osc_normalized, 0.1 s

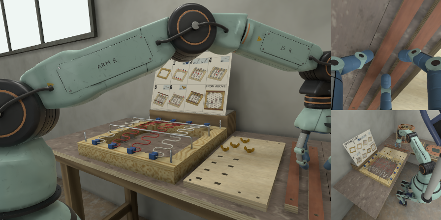R 447 -485 29, -1 0 -100, 6 100 0, 46, tips 0 -31 147, 27 15 146, -27 16 147. Base. Camera -200 -458 283, 81 56 -18, 56 -83 -4

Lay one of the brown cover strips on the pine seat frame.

[0.002, 0.001, -0.003, 0.002, 0.002, 0.013, 0.35, 0.000, 0.000, 0.000, 0.000, 0.000, 0.000, 0.000, 0.000, 0.000, 0.000, 0.000, 0.000]
